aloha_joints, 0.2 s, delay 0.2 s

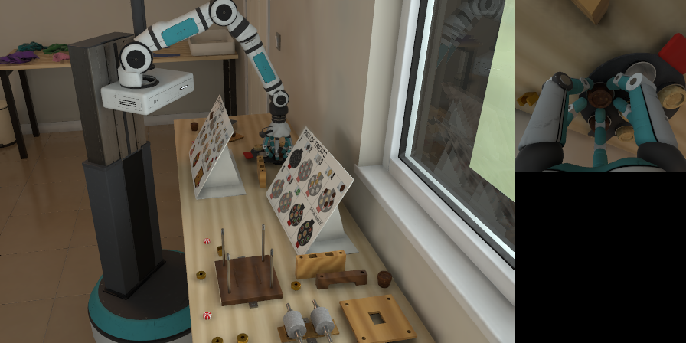R joints -36 59 94 0 27 -71, 500 317 894, 0 0 -100, -29 96 0, 46, tips 0 -31 146, 29 -10 146, 18 25 147, -18 25 147, -29 -10 146. Torso joints 872. Base. Camera 1236 -1414 1773, -39 80 -46, 90 43 0
[-0.623, 1.025, 1.647, 0.001, 0.467, -1.242, 0.29, 0.000, -0.031, 0.146, 0.029, -0.010, 0.146, 0.018, 0.025, 0.147, -0.018, 0.025, 0.147, -0.029, -0.010, 0.146, 0.872, 0.000, 0.000, 0.000]

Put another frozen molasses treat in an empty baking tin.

[-0.674, 0.918, 1.727, 0.000, 0.495, -1.190, 0.33, 0.000, -0.035, 0.146, 0.033, -0.011, 0.146, 0.021, 0.027, 0.146, -0.020, 0.028, 0.146, -0.033, -0.011, 0.146, 0.872, 0.000, 0.000, 0.000]
